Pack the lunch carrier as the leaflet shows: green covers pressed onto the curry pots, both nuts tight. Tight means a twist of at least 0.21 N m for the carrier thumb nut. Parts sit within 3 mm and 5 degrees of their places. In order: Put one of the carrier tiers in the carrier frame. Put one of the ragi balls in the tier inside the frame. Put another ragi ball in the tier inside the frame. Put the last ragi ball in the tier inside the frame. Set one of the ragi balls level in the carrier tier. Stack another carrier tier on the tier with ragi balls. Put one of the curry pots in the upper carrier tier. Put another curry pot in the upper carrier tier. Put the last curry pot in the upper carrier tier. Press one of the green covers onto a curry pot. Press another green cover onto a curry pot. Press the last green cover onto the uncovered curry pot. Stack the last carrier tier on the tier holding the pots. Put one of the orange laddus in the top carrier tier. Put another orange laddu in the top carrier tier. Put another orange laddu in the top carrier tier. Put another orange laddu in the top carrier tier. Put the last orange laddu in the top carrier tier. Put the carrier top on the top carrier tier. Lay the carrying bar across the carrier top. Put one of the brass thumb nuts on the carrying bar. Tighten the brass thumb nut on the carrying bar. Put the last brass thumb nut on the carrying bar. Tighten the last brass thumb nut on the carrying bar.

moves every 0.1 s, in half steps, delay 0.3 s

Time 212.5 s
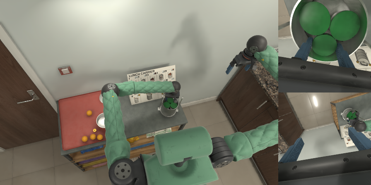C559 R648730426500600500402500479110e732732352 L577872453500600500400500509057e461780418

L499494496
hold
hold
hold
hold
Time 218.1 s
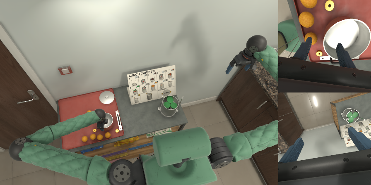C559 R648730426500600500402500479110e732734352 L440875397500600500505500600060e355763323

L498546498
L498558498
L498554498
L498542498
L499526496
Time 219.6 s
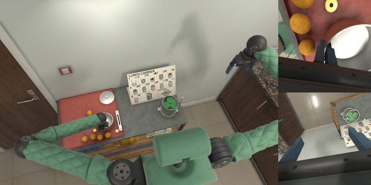C559 R648730426500600500402500479110e732734352 L440889397500600500505500600004e357770327

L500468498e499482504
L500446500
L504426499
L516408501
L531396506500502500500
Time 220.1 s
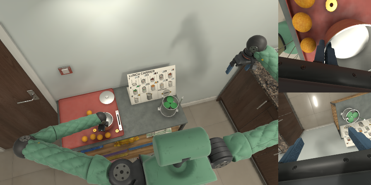C559 R648730426500600500402500479110e732734352 L441885397500600500505500600004e357768327

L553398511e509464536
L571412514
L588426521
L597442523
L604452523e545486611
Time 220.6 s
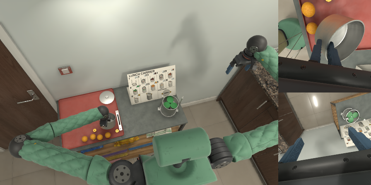C559 R648730426500600500402500479110e732734352 L447864398500600500506500600016e356760326

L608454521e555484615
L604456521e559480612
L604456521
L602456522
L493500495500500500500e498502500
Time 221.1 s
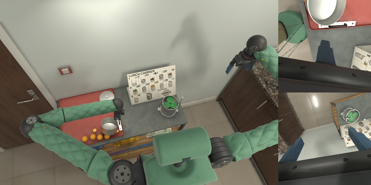C559 R648730426500600500402500479110e732733352 L472849405499600500506500600000e365755350

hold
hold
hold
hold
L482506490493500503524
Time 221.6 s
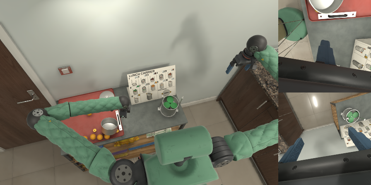C559 R648730426500600500402500479110e732733352 L482845407499600500506500600000e371753359

L457514479483502505500
L424526462474502507500
L402534450467502510500e478504459
L390540446463502511500
L400542452465502511500
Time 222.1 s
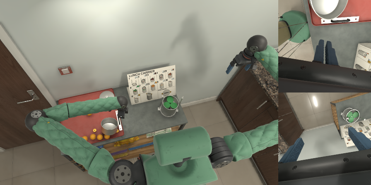C559 R649730426500600500402500479110e732734352 L478846405498600495506505600006e370753357

L426548463474500509500
L458546477484500507500
L482540490491500504500e507516516
L491532496e509508518
R499496496 L496518497e507508514
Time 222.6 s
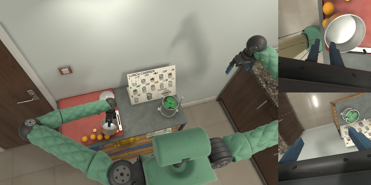C559 R648730426500600500402500479110e732733352 L454858393489594466506534594024e364756347

Le504504509
hold
hold
hold
hold
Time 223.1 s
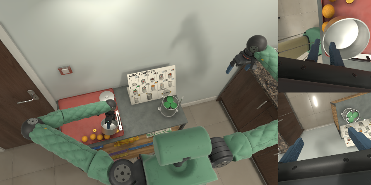C559 R648730426500600500402500479110e732734352 L452864393488592464505537593024e365759348

L497510493500500500496
L494524487
L492542478
L491552474
L493548476
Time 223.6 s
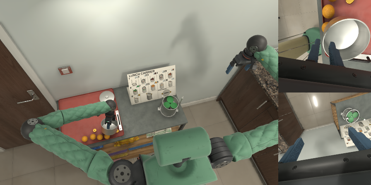C559 R648730426500600500402500479110e732734352 L452865392488592464505537593023e365759348

L493536482
L496522489
L498512491
L499506494
hold
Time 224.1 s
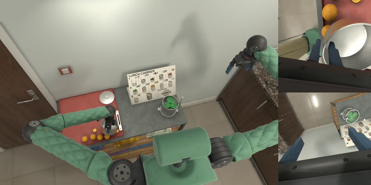C559 R648730426500600500402500479110e732733352 L450877387488592464505537593020e364765347

hold
hold
L498498498500500500480
hold
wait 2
L498490498e504492509
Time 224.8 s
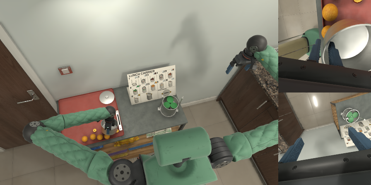C559 R648730426500600500402500479110e732733352 L450878387488592464505537593020e364766347

L498476498
L500456500
L504438501502500498500
L515418507509500498500
L532402514515502495500e497460495
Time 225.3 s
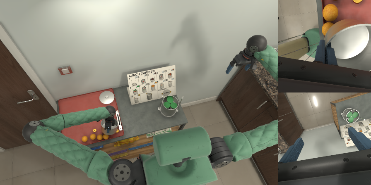C559 R648730426500600500402500479110e732733352 L450876387488592463505537593003e364764347

L545400521518502493500e501460506
L558402526518500493500e508458520
L570410528518500493500
L580420530518500493500
L588428530515500495500
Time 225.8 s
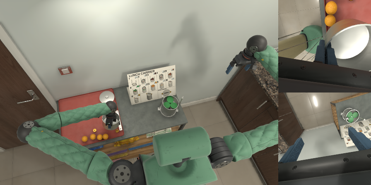C559 R648730426500600500402500479110e732733352 L456856390490595472507529595003e362756343

L594438531513500494500e549474581
L600448530513500494500e558476589
L604456531513500496500e565482594
L606462529511500496500e573486596
L608464530509500496500e577484595
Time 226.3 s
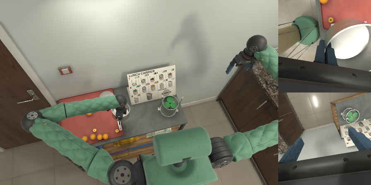C559 R648730426500600500402500479110e732733352 L475838397494599484508516598003e369748357

L606470531509500496500e580488589
L606472531507500495500e590490589
L608474532507500497500e595492588
L608478532507500497500e600496583
L612482530507500497500e602500580
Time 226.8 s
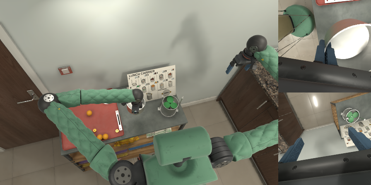C559 R648730426500600500402500479110e732733352 L505827407498600494508506599003e388743380

L610484532e602498571
L610486532504500499500e607504568
L608490532504500499500e604508561
L609490534e611502557
L609496534
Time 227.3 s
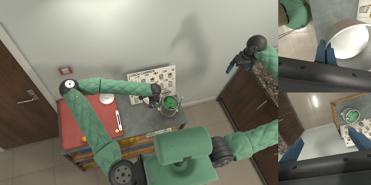C559 R648730426500600500402500479110e732733352 L534822416499600498508502600002e413740401

L606496531
L604496531
L585500525e592512530
L550504514
L520506504
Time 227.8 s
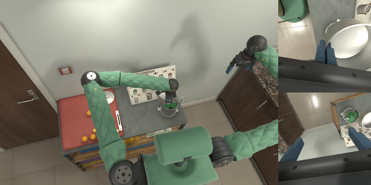C559 R648730426500600500402500479110e732732352 L560821424499600499508501600002e440741414

L502508498
L496504497
L496502497
hold
hold
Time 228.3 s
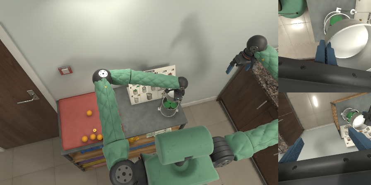C559 R648730426500600500402500479110e732732352 L576823429500600499509501600002e452743418

hold
L498510498
L498528498502500498500
L498550498
L498564500e519542506
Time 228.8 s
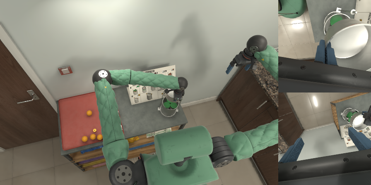C559 R649730426500600500402500479110e732732352 L576824429500600499508501600002e452743418

L500584498e521552508
L500592498e521558508
L501582496
L497572495
L496542497
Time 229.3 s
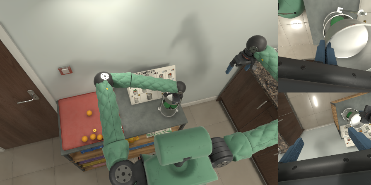C559 R648730426500600500402500479110e732733352 L576836429500600500508500600002e454752419

L497530495
L496516497
L496516497
hold
hold
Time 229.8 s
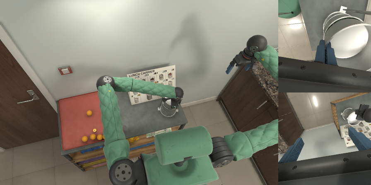C559 R648730426500600500402500479110e732732352 L576854429501600501508499600002e455761419

L496506497
L495504497
hold
L495506495
L497508495
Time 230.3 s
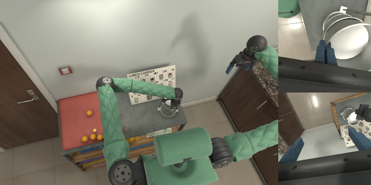C559 R648730426500600500402500479110e732733352 L576855429502600502508498600002e455762419

L496510497
hold
hold
hold
hold
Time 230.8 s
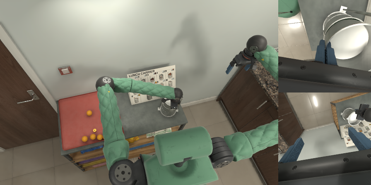C559 R648730426500600500402500479110e732732352 L576855429502600502508498600002e454762419

L495506495
L493502493
hold
L495506493
L495508493
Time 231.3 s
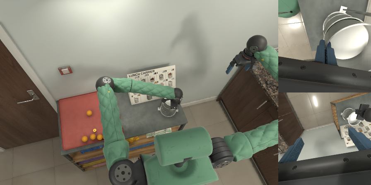C559 R648730426500600500402500479110e732732352 L576855429502600502508498600002e454762419

hold
L495510495
hold
hold
L496504497
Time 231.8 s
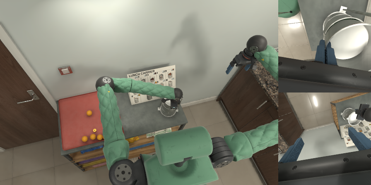C559 R648730426500600500402500479110e732732352 L576855429502600502509498600002e454762419

L498502498e522502504
hold
L498506498
L496508497
L496510497
hold
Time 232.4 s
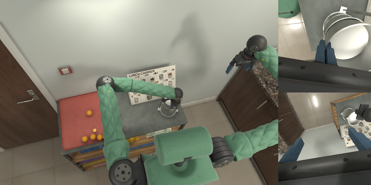C559 R648730426500600500402500479110e732732352 L576855429501600501508499600002e455761419

hold
L496500497
L496492497
L497488495497500505500
L495486495496500507500
L495486493497500505500
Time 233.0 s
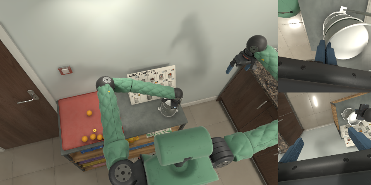C559 R648730426500600500402500479110e732732352 L576855429501600501508499600002e455761419

L497488493499500504500
L497492495
hold
hold
hold
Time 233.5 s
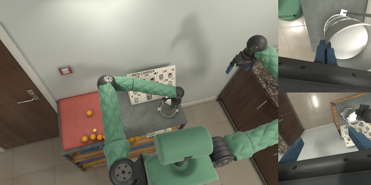C559 R648730426500600500402500479110e732732352 L575853429497600499508502600002e456759420

L498500498
L498504498
L498506498
L498504498502500498500
L498504498
